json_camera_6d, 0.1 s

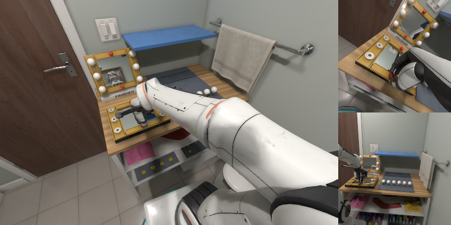R -132 52 685, 0 72 70, -46 -62 64, 17, tips 22 48 176, 33 86 177, 8 87 177, -15 60 80, -31 59 73. Base. Head -20 45. Camera 584, 0 -71 -71
{"arm": {"position": [-0.132, 0.052, 0.685], "rotation": [-0.888, 0.322, -0.327, -0.459, -0.616, 0.640], "gripper": 0.017, "thumb": [0.022, 0.048, 0.176], "index": [0.033, 0.086, 0.177], "middle": [0.008, 0.087, 0.177], "ring": [-0.015, 0.060, 0.080], "little": [-0.031, 0.059, 0.073]}, "base": [0.000, 0.000, 0.000], "head": [-0.342, 0.784]}

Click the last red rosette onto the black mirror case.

{"arm": {"position": [-0.133, 0.054, 0.685], "rotation": [-0.888, 0.322, -0.327, -0.459, -0.616, 0.640], "gripper": 0.021, "thumb": [0.022, 0.045, 0.176], "index": [0.033, 0.087, 0.178], "middle": [0.008, 0.087, 0.177], "ring": [-0.015, 0.058, 0.088], "little": [-0.031, 0.057, 0.079]}, "base": [0.000, 0.000, 0.000], "head": [-0.341, 0.784]}
